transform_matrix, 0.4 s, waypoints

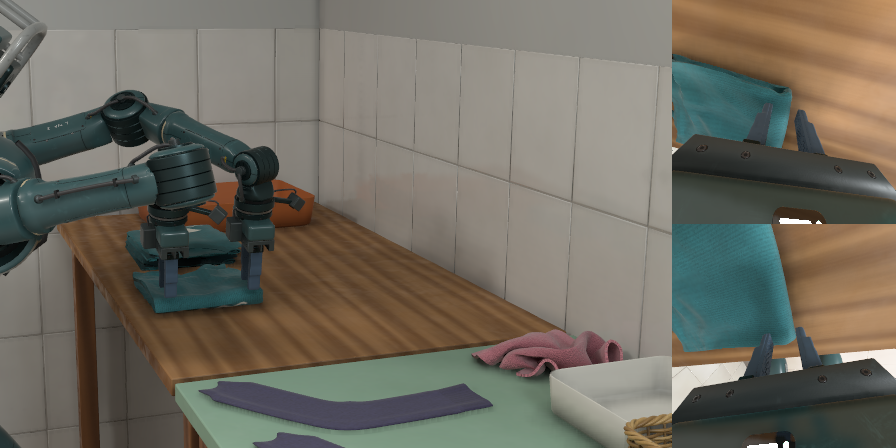R 360 -42 51, 1 17 -98, 0 -98 -17, 33. L 508 -44 52, -1 18 -98, -1 -98 -18, 33. Base. Camera -21 -1893 562, 34 92 -21, 94 -35 1
right matrix: 1.000 -0.003 0.005 0.360 -0.004 -0.985 0.173 -0.042 0.004 -0.173 -0.985 0.051; gripper: 0.033
left matrix: 1.000 -0.007 -0.006 0.508 -0.006 -0.984 0.178 -0.044 -0.007 -0.178 -0.984 0.052; gripper: 0.033
base: 0.000 0.000 0.000

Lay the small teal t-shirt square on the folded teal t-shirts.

right matrix: 1.000 -0.004 0.004 0.361 -0.004 -0.985 0.172 -0.041 0.003 -0.172 -0.985 0.024
left matrix: 1.000 -0.007 -0.006 0.506 -0.005 -0.984 0.177 -0.038 -0.008 -0.177 -0.984 0.026
